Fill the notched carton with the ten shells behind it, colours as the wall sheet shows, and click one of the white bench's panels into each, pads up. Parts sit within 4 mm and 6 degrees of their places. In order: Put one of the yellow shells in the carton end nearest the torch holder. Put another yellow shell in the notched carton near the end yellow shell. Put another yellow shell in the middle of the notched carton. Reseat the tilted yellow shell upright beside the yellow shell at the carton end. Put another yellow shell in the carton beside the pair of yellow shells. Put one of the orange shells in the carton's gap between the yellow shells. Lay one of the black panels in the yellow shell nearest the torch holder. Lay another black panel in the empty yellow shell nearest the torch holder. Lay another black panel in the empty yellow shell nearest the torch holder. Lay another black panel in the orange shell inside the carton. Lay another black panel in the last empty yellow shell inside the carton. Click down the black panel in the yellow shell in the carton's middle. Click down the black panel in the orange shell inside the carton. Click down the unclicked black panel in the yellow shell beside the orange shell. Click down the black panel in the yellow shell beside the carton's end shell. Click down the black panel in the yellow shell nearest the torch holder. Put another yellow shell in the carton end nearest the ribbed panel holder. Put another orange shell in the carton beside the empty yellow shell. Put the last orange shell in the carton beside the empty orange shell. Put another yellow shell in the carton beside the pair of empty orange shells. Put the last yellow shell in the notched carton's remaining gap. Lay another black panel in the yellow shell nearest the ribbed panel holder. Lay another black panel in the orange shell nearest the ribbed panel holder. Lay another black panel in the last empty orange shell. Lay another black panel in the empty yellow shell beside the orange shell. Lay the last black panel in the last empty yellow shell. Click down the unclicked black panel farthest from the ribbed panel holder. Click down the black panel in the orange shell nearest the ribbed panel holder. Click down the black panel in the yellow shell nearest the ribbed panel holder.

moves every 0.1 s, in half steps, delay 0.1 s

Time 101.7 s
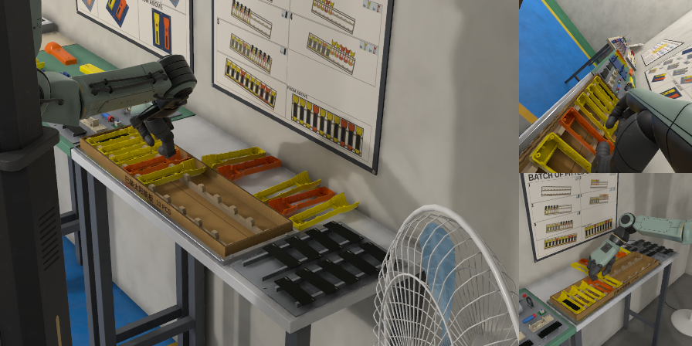C528 R455705664517597520442493581015t522532628i523580631m508553590r487549579e402634577

R563502416494512504500
R565502418494518504500
R567502416494522504500
R569502413494528504500
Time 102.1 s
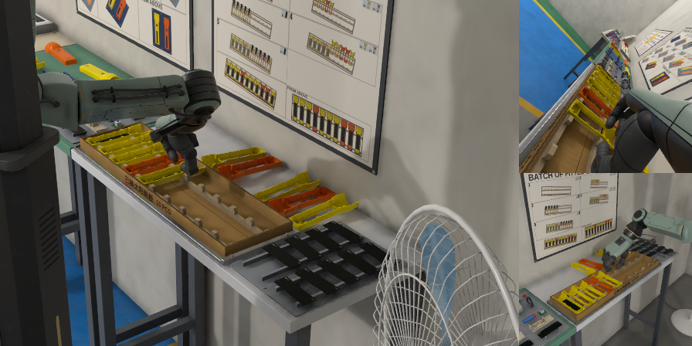C528 R469705645515597516453492588015t522532628i523580631m508553590r487549579e400635581

R568502411494534506500
R568502409494540506500
R570502407496548506500
R572502405496556506500
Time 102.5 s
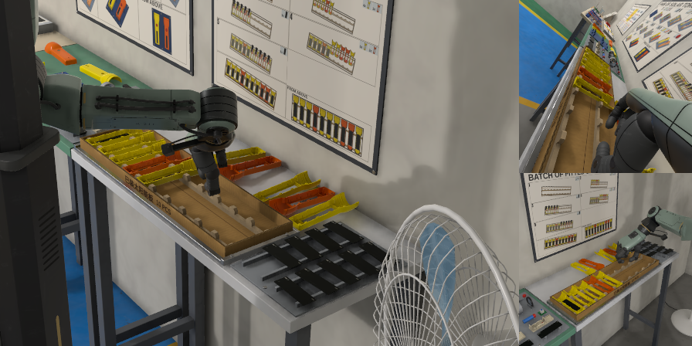C528 R484705625514598511481491598015t522532628i523580631m508553590r487549579e402635585

R574502405496564506500
R574502405498568506500
R574502403500568506500
R574502403500568506500
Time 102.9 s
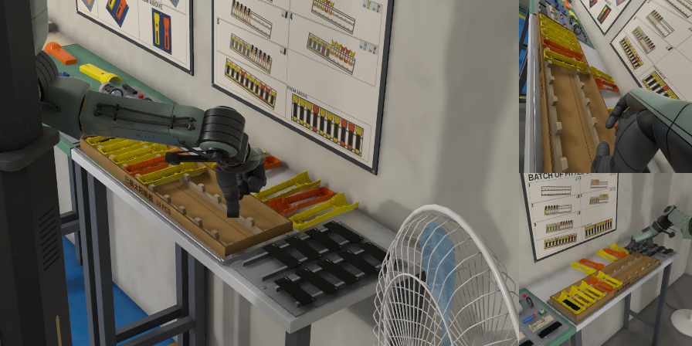C528 R500706604512599506530491595015t522532628i523580631m508553590r487549579e406635587

R574502403500568506500
R568502407500566506500
R561502420502558502500
R548508437502544502500
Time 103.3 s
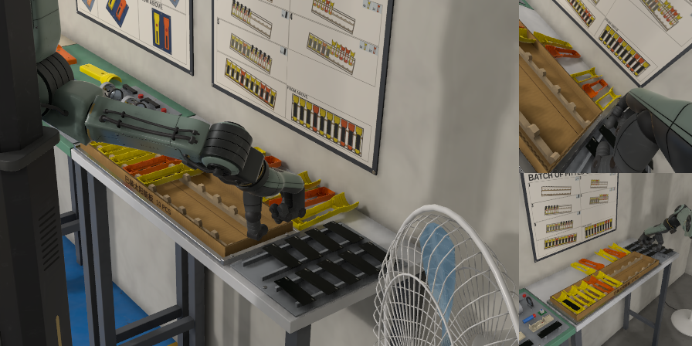C528 R514706585509600504570491570015t522532628i523580631m508553590r487549579e412635586

R531518460500528500500
R515522479498516500500
R505514492
R502504498498502498500
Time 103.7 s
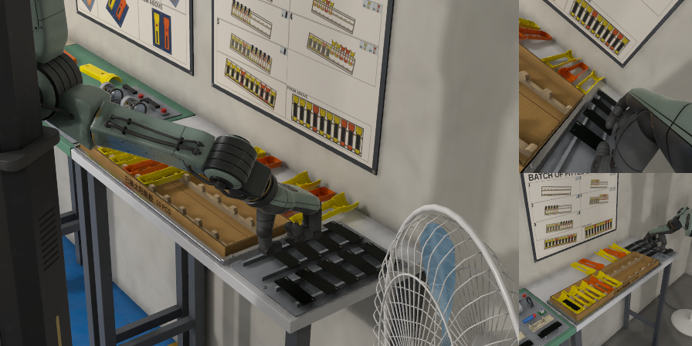C528 R518710579509600503580491560015t522532628i523580631m508553590r487549579e414635585

hold
hold
R500518502
R498536502
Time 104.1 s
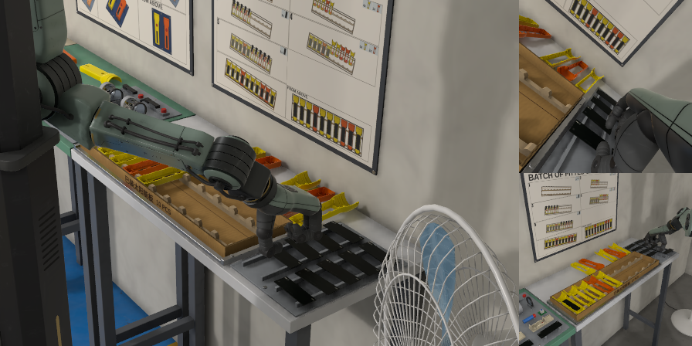C528 R518711579509600502580491560015t522532628i523580631m508553590r487549579e414635585

R498536502
R500526500
R500514500
hold
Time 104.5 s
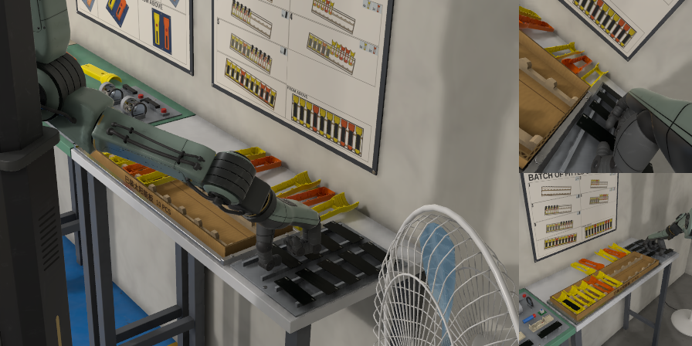C528 R518717579509600502580491560015t522532628i523580631m508553590r487549579e416635585

hold
Rt500501500i500498500
Rt500505500i500495500
Ri500495500
Ri501495500
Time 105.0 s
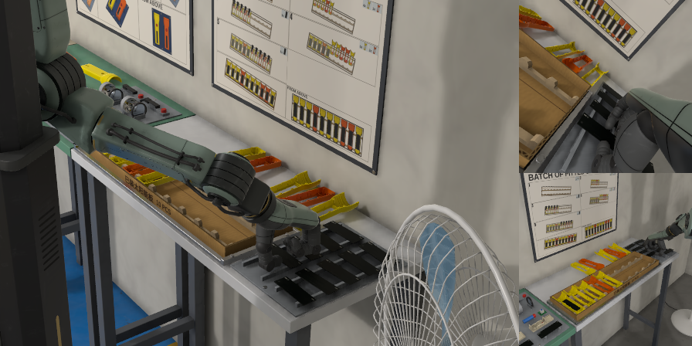C528 R518717579509600502580491560011t522535629i523577631m508553590r487549579e416635585

Rt500498500i500499499
Rt500500499i500497498m500500498r500500499
Rt501503498i501495497m500499496r500500496
Rt501505498i501495498
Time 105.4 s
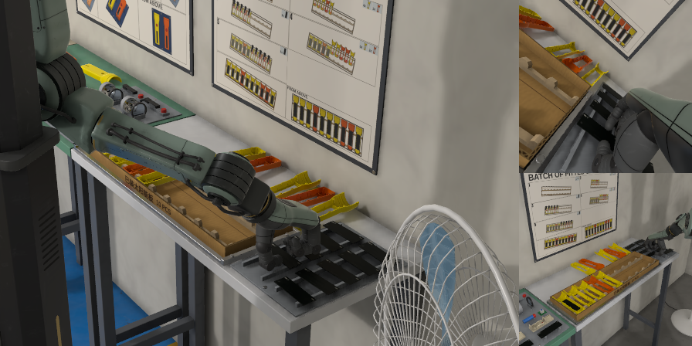C528 R518717579509600502580491560010t523535628i524576630m508552588r487549578e416635585

Rt500505499i501494498m500500496r500500496
Rm500500496r500500497
R500500500m500500496r500500497
R500498500m500500496r500501497
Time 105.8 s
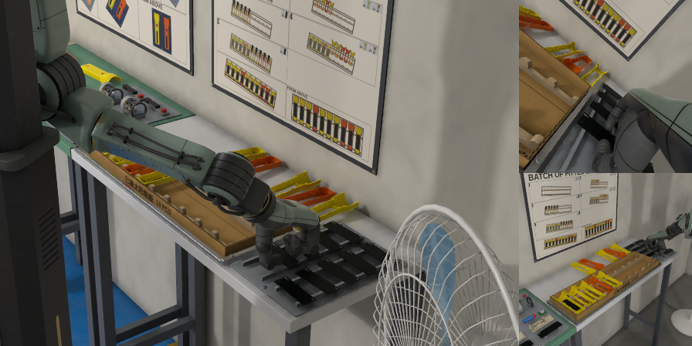C528 R518717579509600502580491560009t523536628i524576631m508552583r487549573e416635585

R500492500
R500474500m500500496r500501497
R498456502500498500500
R485446519500486498500m500501497r500501497
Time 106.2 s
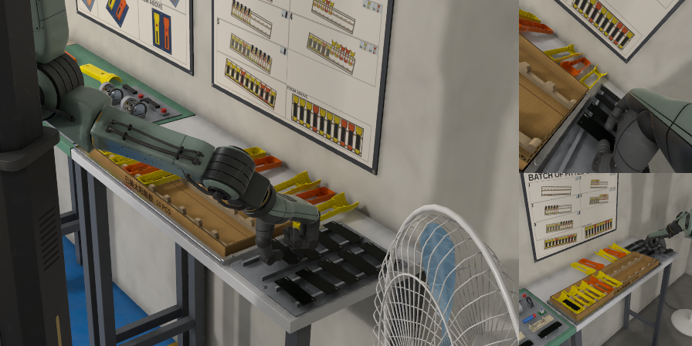C528 R518710580510600502579491561009t523535629i524576631m508552578r487550570e414635585

R469446542498474498500
R450466567496458498500
R436488588496442496500
R426498597496436494500
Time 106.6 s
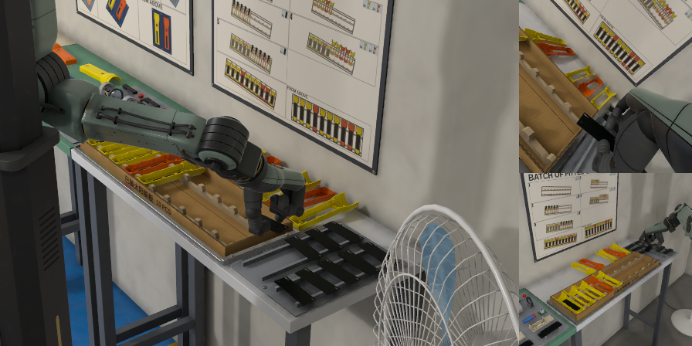C528 R508704593511599502558492581010t523535629i524576631m508553576r487551568e407635588

R426498597498436494500
R426500597498436494500
R426500597500438494500
R426500599500442494500
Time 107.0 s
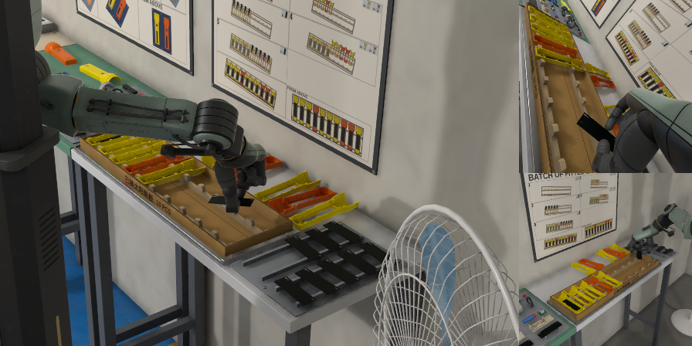C528 R492703614515599504514494599010t523535629i524576631m508553576r487551568e400635587

R424500597502446494500t500502499i501496498
R428498593504452496500m500500502r500500502
R432498589504458496500
R433500586504464494500t499502499m500500503r500499503
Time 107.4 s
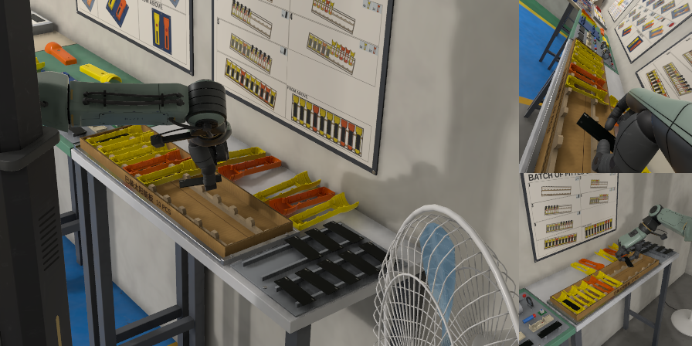C528 R477703635517598509478495597010t523535629i524576631m508553578r487551569e396634582

R433500586504470494500
R435498584504474496500
R437498582506476496500
R437500580506480496500
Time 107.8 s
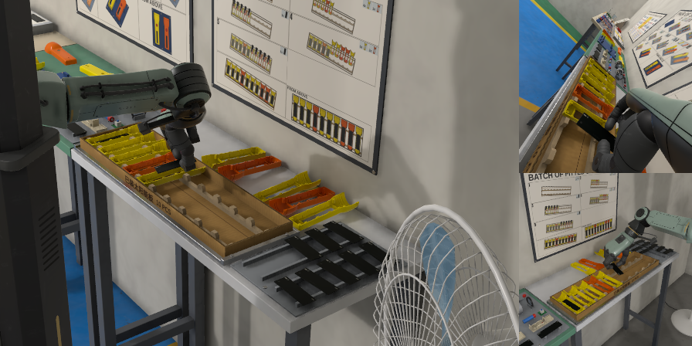C528 R463703653519597514458496591010t523535629i524576631m508553580r487550571e397634576

R437500582506482496500
R437498582506484496500
R437498582506486496500
R435498584506486496500
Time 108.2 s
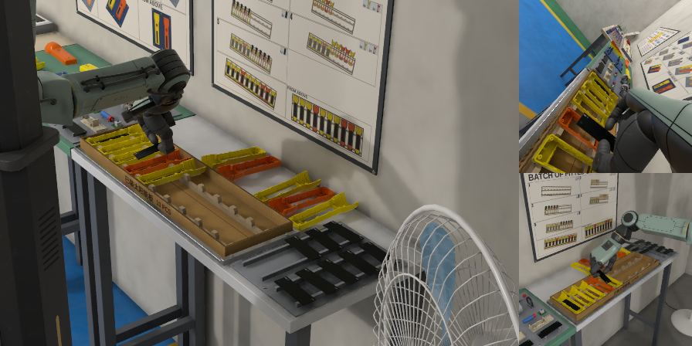C528 R450702671522596518448496585010t523535629i524576631m508553580r487550571e402634573

R435500584506486496500
R435504584506486496500
R445508572506488496500
R463518546504492498500
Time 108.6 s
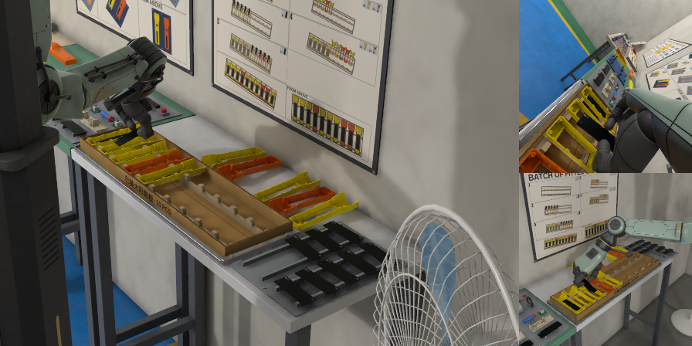C528 R437703689524594522440497580010t523535629i524576631m508553580r487550571e409635578

R481520523
R495510508504498502500
hold
hold
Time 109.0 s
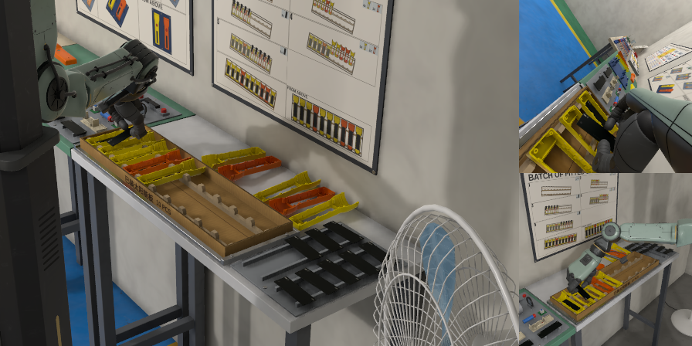C528 R435706692524594524438496578010t523535629i524576631m508553580r487550571e410635580

hold
R500512504498498498500
R500522506496498498500
R500526506
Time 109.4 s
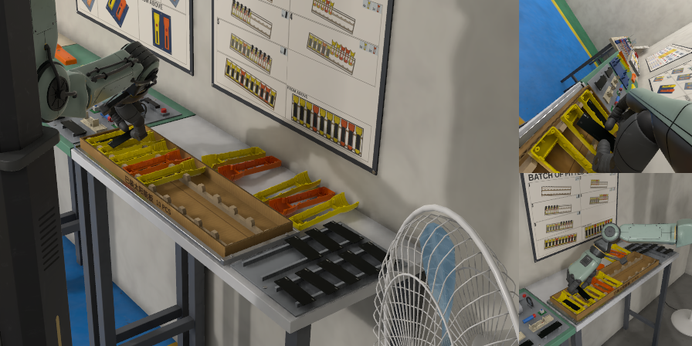C528 R435708692524594523437497578010t523535629i524576631m508553580r487550571e411635581

R500524502
R500512500
hold
R500500500
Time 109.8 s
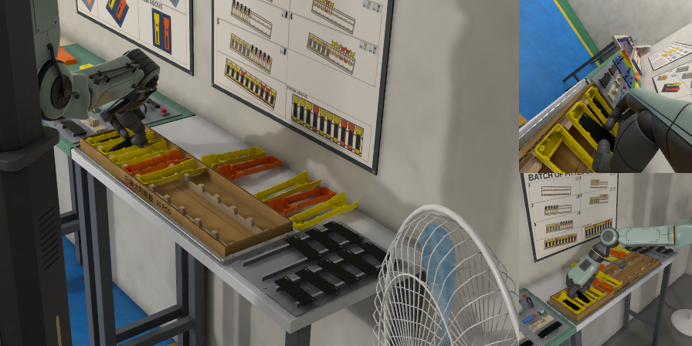C528 R435711692524594522437498578010t523535629i524576631m508553580r487550571e411635582

hold
Rt500502499i500497499m500500501
Rt500501500i500499500
Rt500499500i500501500m500500499
Rm500500499
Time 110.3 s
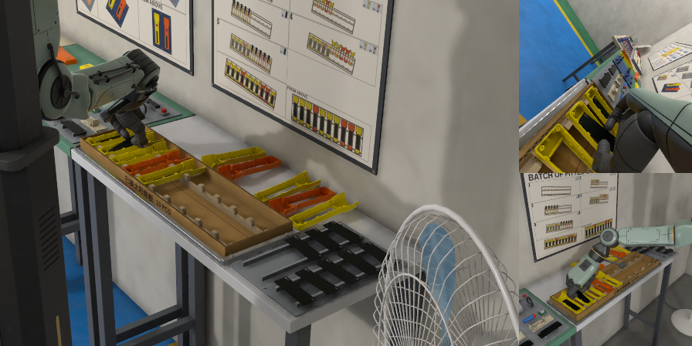C528 R435712692524594522437498578010t523535629i524576631m508553581r487550571e411635582

Rt500498500i500501500
Rt500498500i500503500m500500501r500500501
Rt500497500i499504500m500499505r500499504
Rt500499500m500500507r500499506
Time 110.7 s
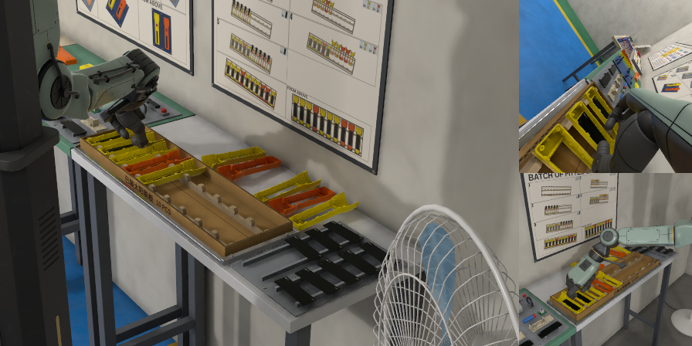C528 R435711692524594523437498578013t523533629i524578631m508553580r487550572e411635582

R500496500m500500507r500499506
R504480496m500500505
R511464487500502500500r500500502
R534468464498508502500
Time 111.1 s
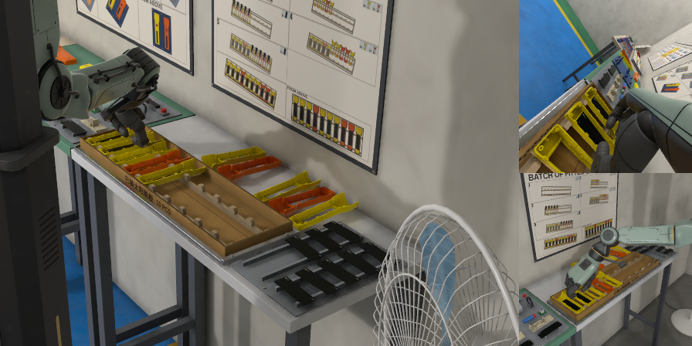C528 R435708692524594523438497578015t522532629i523580631m508552588r487548578e410635580

R558482436496512504500m500500501r500500501
R571494421496514506500
R573500419496514506500
R573502421496514504500
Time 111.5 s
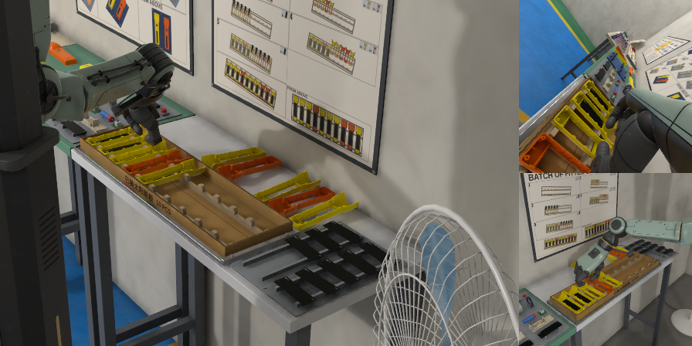C528 R448705678522596519445496583015t522532629i523581631m508552589r487548579e405635576

R571504421496514504500
R571504421496516506500
R573502419494520506500
R575502419494522504500
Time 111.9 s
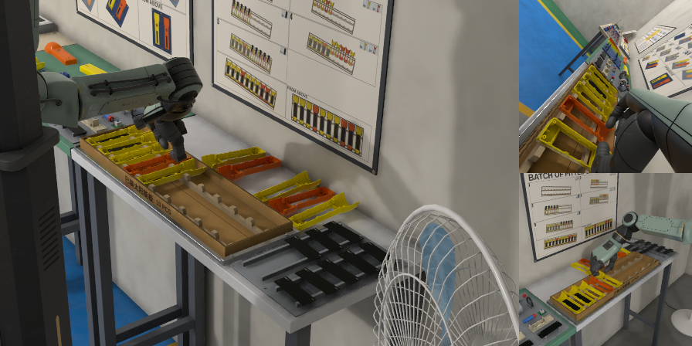C528 R463705660519597516455494589015t522532629i523581631m508552590r487548579e401634578

R577502417496526504500
R577502415496530506500
R579502413496534506500
R581502413496538506500
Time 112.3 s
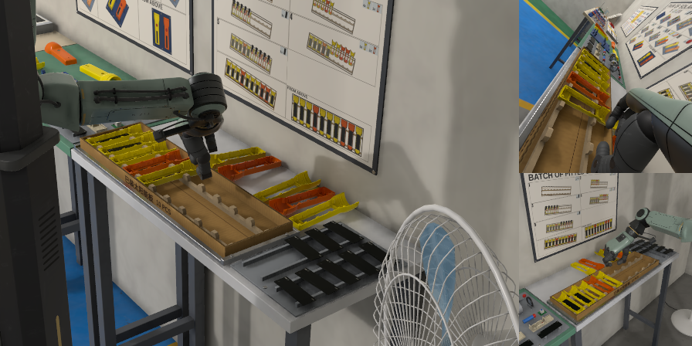C528 R479705642517598512474493596015t522532629i523581631m508552590r487548579e402635583

R582502411496546506500
R582502411497550508500
R580502411499556508500
R582500411498560506500
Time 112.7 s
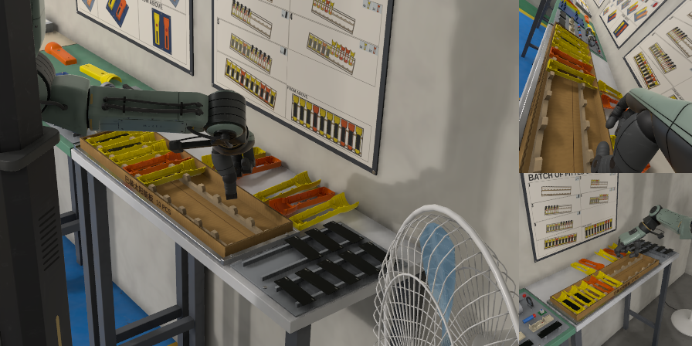C528 R497705622514599507509492599015t522532629i523581631m508552590r487548579e407635586

R580502411500564506500
R580502411502566504500
R580502409502564504500
R579502413502562504500
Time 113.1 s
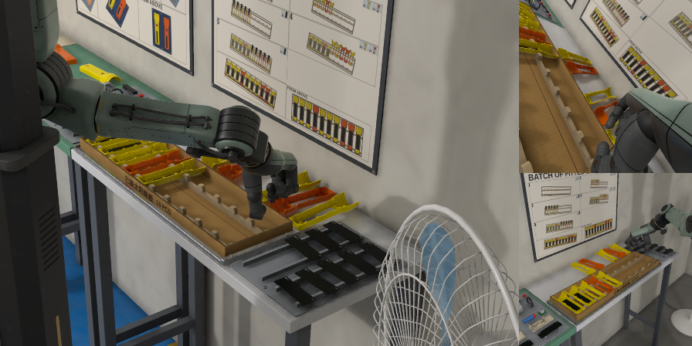C528 R516706600510599503559491581015t522532629i523581631m508552590r487548579e413635586

R567504424502554502500
R554508438500544500500
R534518462500528500500
R519520481500514500500
